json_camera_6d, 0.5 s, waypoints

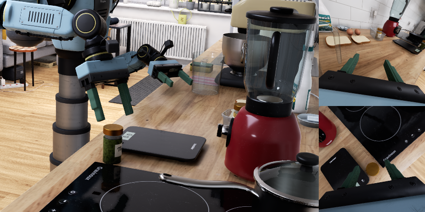R -102 15 1111, 28 96 -8, -72 16 -68, 72. L 70 -82 1673, 52 51 -69, -83 10 -56, 72. Camera 1368, 7 -96 -28
{"right": {"position": [-0.102, 0.015, 1.111], "rotation": [0.638, -0.243, -0.730, -0.718, 0.155, -0.679], "gripper": 0.072}, "left": {"position": [0.070, -0.082, 1.673], "rotation": [0.215, -0.856, -0.470, -0.825, 0.098, -0.556], "gripper": 0.072}}

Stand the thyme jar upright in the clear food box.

{"right": {"position": [-0.107, 0.050, 1.127], "rotation": [0.638, -0.244, -0.730, -0.718, 0.152, -0.679], "gripper": 0.072}, "left": {"position": [0.070, -0.082, 1.673], "rotation": [0.216, -0.856, -0.469, -0.825, 0.098, -0.557], "gripper": 0.072}}
